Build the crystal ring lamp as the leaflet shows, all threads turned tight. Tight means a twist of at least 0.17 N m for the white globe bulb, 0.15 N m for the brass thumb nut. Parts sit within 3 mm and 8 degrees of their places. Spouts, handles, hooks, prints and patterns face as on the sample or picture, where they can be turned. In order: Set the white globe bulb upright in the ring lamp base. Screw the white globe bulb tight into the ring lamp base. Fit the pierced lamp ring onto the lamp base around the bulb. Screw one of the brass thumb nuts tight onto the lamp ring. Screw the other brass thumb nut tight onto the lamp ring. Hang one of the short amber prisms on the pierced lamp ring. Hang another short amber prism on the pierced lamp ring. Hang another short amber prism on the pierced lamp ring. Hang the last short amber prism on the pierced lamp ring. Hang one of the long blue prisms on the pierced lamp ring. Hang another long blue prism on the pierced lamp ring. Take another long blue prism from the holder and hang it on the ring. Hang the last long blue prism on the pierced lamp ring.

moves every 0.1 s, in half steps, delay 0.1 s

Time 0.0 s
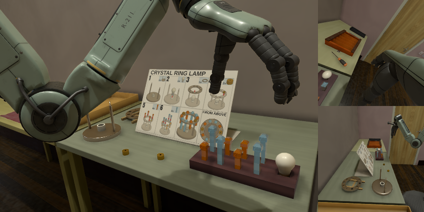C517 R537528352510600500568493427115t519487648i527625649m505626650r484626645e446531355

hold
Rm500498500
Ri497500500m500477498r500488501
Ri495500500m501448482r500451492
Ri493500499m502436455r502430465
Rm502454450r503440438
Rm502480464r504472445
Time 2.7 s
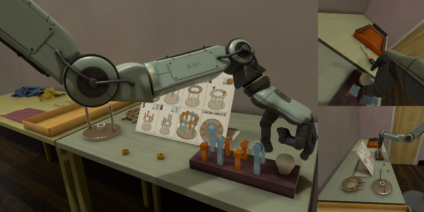C517 R572576379500600500580500441038t519517649i520595650m508553590r487548580e464519365

hold
hold
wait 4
R499508501
R500516503
R500524503
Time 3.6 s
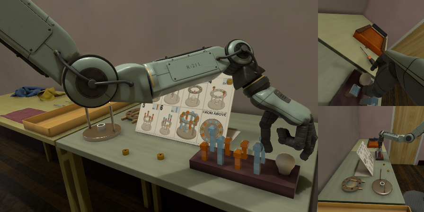C517 R572577379500600500580500441038t519517648i519595650m508553590r487548580e463520365

R501528501t500503500i500498500
R500526500t500506500i500495500
R500516500t500509500i500492500
Rt500504500i500495500
Rt500503500i500495500
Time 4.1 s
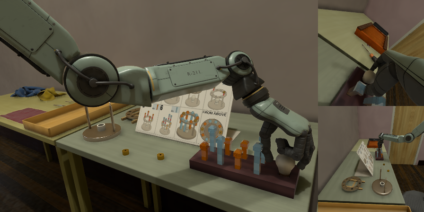C517 R572583379500600500580500441030t519522649i520591650m508553590r487548580e464519365

Rt500503500i500495500
Ri500496500
Rt500499500i500499500
Rt501505499i501494499m500500498r500500498
Rt501511498i501488498m500500496r500500496
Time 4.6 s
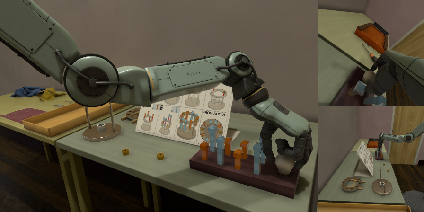C517 R572583379500600500580500441025t519525649i520586650m508553590r487548580e464519365

Rt501515497i501485497
R500496500m500500496r500500496
R500480500t501516497i502486497m500500496r500500497
R500460500m500500496r500500497
R499442499m500500496r500500497
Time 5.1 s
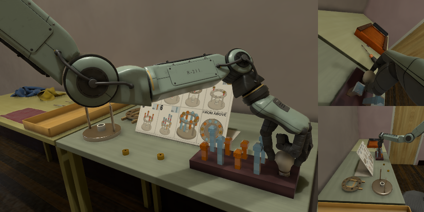C517 R572582379500600500580500441023t519526648i520584650m508553584r487548574e463519365

R499432499m500500496r500501497
R500430500t501513497i502488497r500501497
R501430501t501512498i502489498m500500497r500501497
R499430501t501511498m500501497
R494432506501496501500t501512498i501489498r500501498
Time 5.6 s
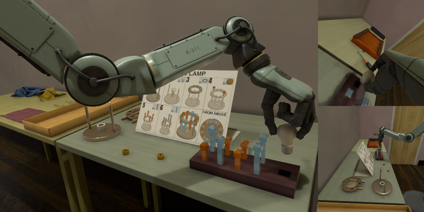C517 R571562379500600500580499441022t519527648i520583650m508553578r487549569e464519365

R474440519501490501500t501511498r500502499
R451452536499484501500i501490498
R431474553499476501500t501510498i501491498r499501499
R418490562500470500500t501509499
R413498565500468500500i501492499
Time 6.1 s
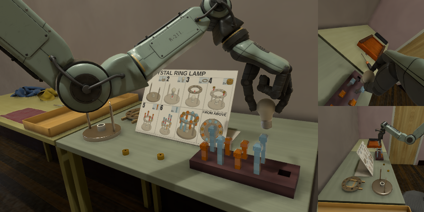C517 R559549388500600500589500454023t519527648i520584650m508554576r486551568e459522367

R413498565500468503500
R413498565500468503500t501510498
R414498566501468501500t501507499i501493499
R413500568501468501500t501505499i501495499r500500501
R411498566500468503500t500503499i500496499m500500502r501499502
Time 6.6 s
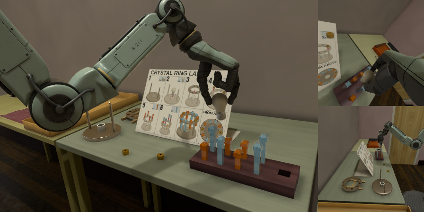C517 R535547407501600500598499483023t520527649i520584650m508554576r486551567e442531367

R411498566500468503500t500503499i500497499m500499504r501499503
R413498568501468501500t500503500m500499505r500499504
R414498566501468501500t500507499i501494499
R413498565500468503500t501512498i502490498m500500501r500500501
R411498566500468503500t501515497i502486497m500501498r500501498
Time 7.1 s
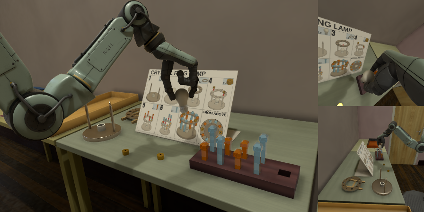C517 R511546425501600500599499513023t519526649i520584650m508553581r486550572e429535367

R413498568501468501500m500500497r500501497
R413498568501468501500m500500497r500501497
R411498566501468501500t501513498i502488498m500501497
R413496565501468501500t501512498i502489498
R414498566500468503500i501490498r500500499
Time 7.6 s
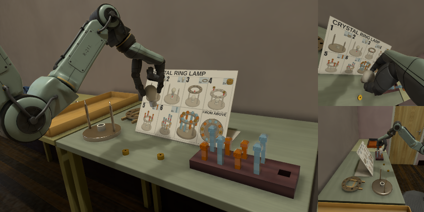C517 R486545443501600500591499542022t519527649i520583650m508554577r486551568e421537368

R414498566500468503500t501509498i501492498
R413496568501468501500t500507499i500494499
R413496568501466501500t500505499i501495499
R414496566501468501500t500507499i501494499m500499501r500500501
R414496566501468501500i501493499
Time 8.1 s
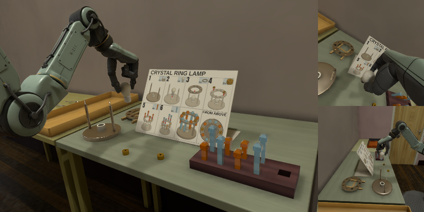C517 R462544462500600500573500568023t519527649i520584650m508554576r486551568e416537372

R414496566501468501500t501508499
R414496566501468501500m500500499
R413498565501468501500t501507499r500500499
R414500564501470501500i501494499
R423504558501472501500t500505499i500495499m500500501r500500501
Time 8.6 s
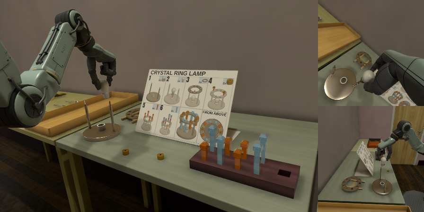C517 R438543480501600500549500587023t519527649i520584650m508553576r486551568e412534381

R450518540501480501500m500500503r500499502
R478530518501492501500t500504499i500496499r500499503
R494524506t500505499m500500503
R500508500t500507499i501494499m500500501
Rt501511498i502490498m500500499r500500499
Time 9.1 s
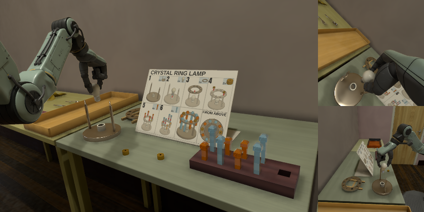C517 R428548487500600500539500592023t519527649i520584650m508553579r486550570e410533384

Rt501514497i502486497m500500498r500501498
Ri502487497m500500497
R500508500i501488498r500501498e500508500
R500522500t501512498m500501498e500522500
R500538500e501536499
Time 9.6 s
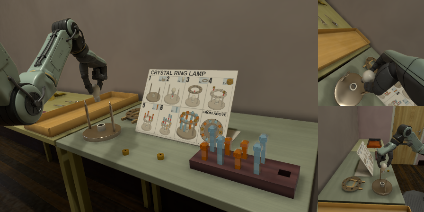C517 R428549487500600500539500592022t519528648i520584650m508553577r486551569e410534384

R500548500t501511498i502489498e500542497
R500550500t501508499i501492499e500544497
R500544500t501507499i501494499e501542499
R501538499t500505499i500495499m500499501e501540501
R501540499i500496499m500499502r500499501e500540500
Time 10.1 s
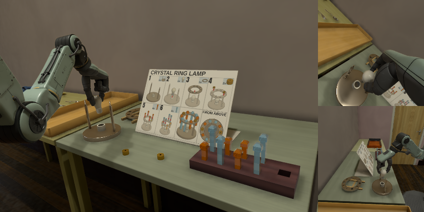C517 R428562487500600500539500592023t519527649i520584650m508554576r486552568e410545383

R500538500t500504499i500497499m500499503r500499503e501540501
R500538500m500499504r500499504e501540501
R500532500500498500500t501506499i501495499r500499503e501538504
R500520500t501510499i501491499m500500501r500500501e501532507
Rt501515497i502486497m500501499r500500498
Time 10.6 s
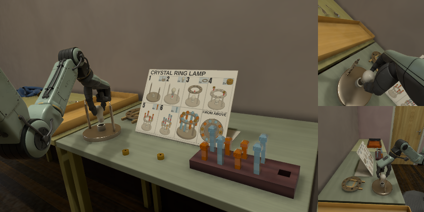C517 R428572487500600500538500592022t519527648i520584650m508553580r486550572e410556383

R500500500t501515497i502485497m500501497r500501497
Rt501512498i502488498r500501497
Rt500509498i501491498m500500497
Rt501507499i501493499
R501504499t501505499i501495499m500500499
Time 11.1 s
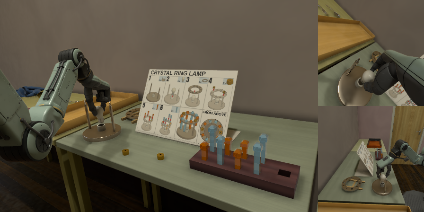C517 R428573487500600500538500593022t519527649i520584650m508554577r486551568e410558384

R500506497t501505499i501496499m500500502r500499501
R500508494t500504500i500497500m500500504r500499503
R501510496m500499505r500499504
R501510499t500508499i501492499
R501510499t500506499i501493499m500500499r500500499
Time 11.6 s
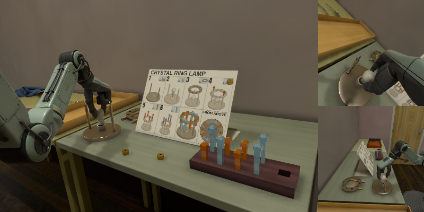C517 R429575486500600500538500593023t519527649i520585650m508553581r486550572e410559382

R500508500t500505499i501495499m500501499r500500499
R500500500t500504499i500497499m500501500r500499500
Rt500503499m500500503r500499502
Rm500499503r500499503
Rm500499503r500500503
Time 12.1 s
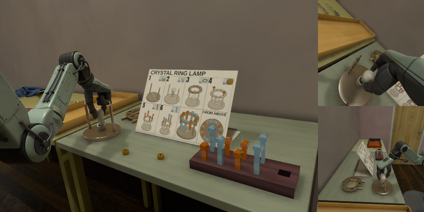C517 R429575486500600500538500592023t519527649i520584650m508553581r486549572e410559382

Ri500497500
hold
Rt500504500m500500501r500500501
R500496500t500508499i501493499
R500490500t500510498i501491498m500501497r500501497
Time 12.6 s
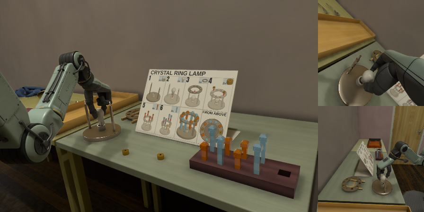C517 R429575486500600500538500593022t519527649i520584650m508552584r486549575e410559382

R500486500t500507499i501493499m500500496
R500486500t501505499i501494499
R500490500t501504499i501496499m500500499
Rt501503499m500501501r500499501
Rt500503500i500497500m500500503r500499502
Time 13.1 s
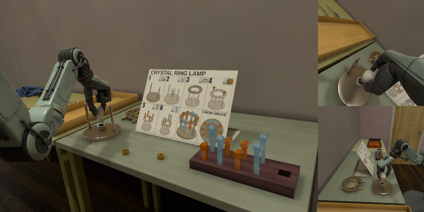C517 R429572486500600500538500593022t519527648i520584650m508552580r486550572e410558383

Rt500506499i500495499
Rt501510499i501491499m500500501r500501500
Rt501510498i501490498m500501497r500501497
Rt501508499i501493499m500500496
Rt501506499i501494499m500500497r500501497
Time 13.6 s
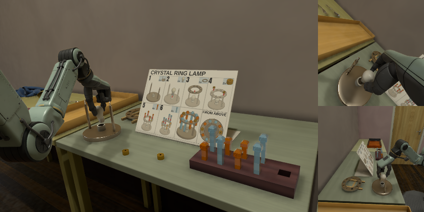C517 R429572486500600500538500593021t519528649i520584650m508553581r486550572e410558383

Rt500504499i500496499m500500499r500500499
R500502500t500503499i500497499m500500502r500499502
R500506500t500503500m500500504r500499503
R500510500m500500504r500499504
R501512501t500507499i501493499
R501510501t500511498i501491499m500500499r500500499
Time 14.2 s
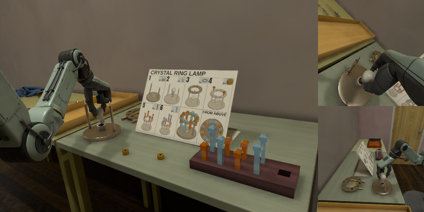C517 R428573486500600500538500593022t519527649i520584650m508552582r486550572e410559383

R500508500t500509498i501492499m500500496r500501497
R500508500t501506499i501494499
R500510500t501505499i501495499m500501497r500501497
R500512500t501504499i500497499m500501500r500500499
R500514500t500504500i500498500m500500502r500499501
